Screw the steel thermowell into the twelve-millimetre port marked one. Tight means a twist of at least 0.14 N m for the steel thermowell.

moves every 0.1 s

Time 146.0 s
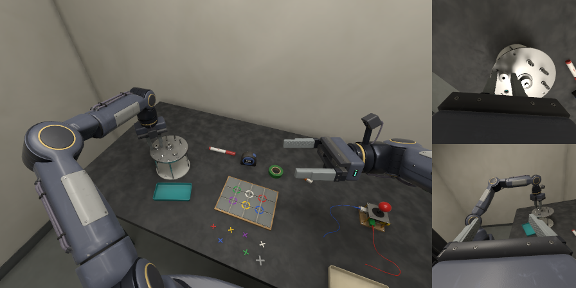C544 R539586322401507507509522597110e589544249 L434648391500600500587500549030e411575317

L500498499500448500500
L500499499500447500500
L500499499500447500500e507496501
L501499499500446500500
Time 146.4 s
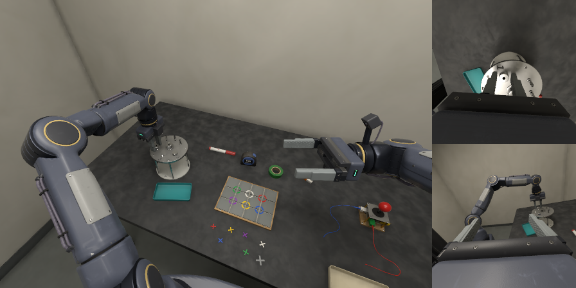C544 R539586322401507507509522597110e589544249 L434648391500600500529500596030e414571317

L500499499500447500500
L500498499500446500500
L500499499500447500500
L501499499500447500500e506496501
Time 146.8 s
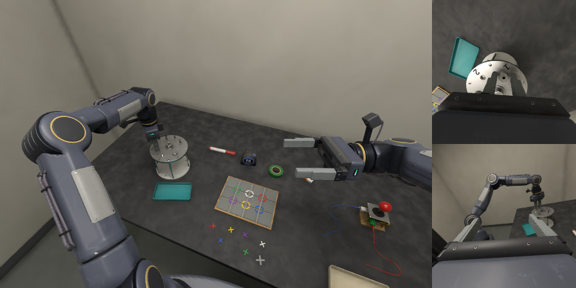C544 R539586322401507507509522597110e589544249 L434648391500600500454500589030e418568317

L500499499500446500500
L500499499500446500500
L500499499500446500500
L500499499500446500500
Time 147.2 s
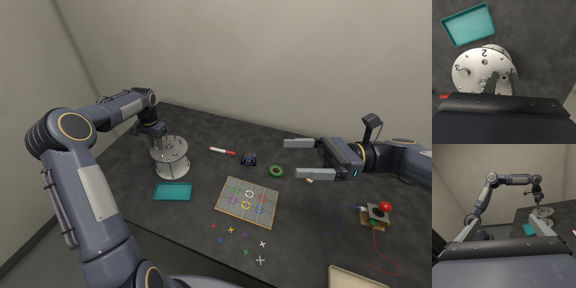C544 R539586322401507507509522597110e589544249 L434648391500600500408500539030e421566317

L500499499500447500500
L501499499500447500500
L501499499500447500500e507497501
L500499498500446500500
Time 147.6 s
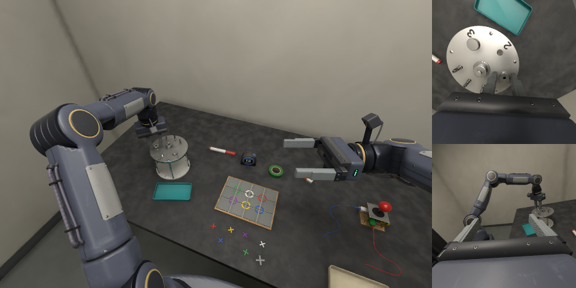C544 R539586322401507507509522597110e589544249 L434648391500600500411500454030e425564317

L499499498500446500500
L501499499501447500500
L500499499501446500500
L500499499500446500500
